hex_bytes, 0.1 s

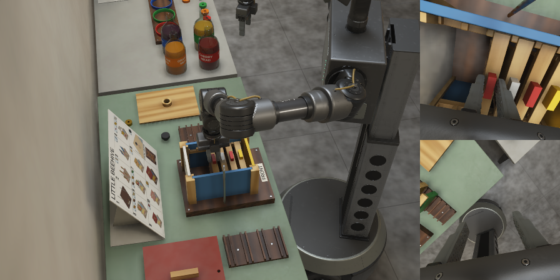R 104 1293 1825, 0 100 0, 34 0 94, 70. L -31 1466 1275, 0 100 0, 99 0 17, 19. Base. Camera 2382, -2 73 68, 100 3 0

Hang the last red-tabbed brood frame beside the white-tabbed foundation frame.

8008008008008008005DE800800800800800800C36800800800
